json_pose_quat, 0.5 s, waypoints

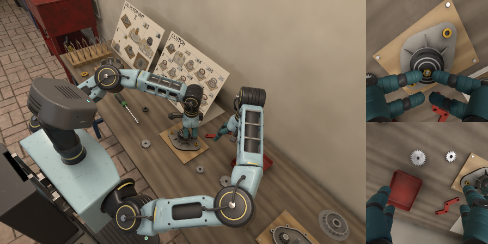R 483 -303 180, 0 0 -100, -22 97 0, 112, tips 19 -66 131, 19 66 131, -19 66 131, -19 -66 131. L 473 -104 65, 0 0 -100, 72 70 0, 11, tips 19 14 108, 19 -13 108, -19 -11 107, -19 11 107. Base. Camera -21 -451 850, 51 40 -76, 66 -75 5
{"right": {"position": [0.483, -0.303, 0.180], "rotation": [0.000, -0.112, 0.994, 0.000], "gripper": 0.112, "thumb": [0.019, -0.066, 0.131], "index": [0.019, 0.066, 0.131], "middle": [-0.019, 0.066, 0.131], "ring": [-0.019, -0.066, 0.131]}, "left": {"position": [0.473, -0.104, 0.065], "rotation": [0.003, -0.388, -0.921, -0.001], "gripper": 0.011, "thumb": [0.019, 0.014, 0.108], "index": [0.019, -0.013, 0.108], "middle": [-0.019, -0.011, 0.107], "ring": [-0.019, 0.011, 0.107]}, "base": [0.000, 0.000, 0.000]}

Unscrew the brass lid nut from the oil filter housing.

{"right": {"position": [0.484, -0.302, 0.180], "rotation": [0.003, -0.112, 0.994, 0.001]}, "left": {"position": [0.449, -0.106, 0.066], "rotation": [-0.001, -0.880, -0.475, -0.001], "gripper": 0.012, "thumb": [0.019, 0.014, 0.109], "index": [0.019, -0.015, 0.109], "middle": [-0.019, -0.014, 0.109], "ring": [-0.019, 0.014, 0.109]}}
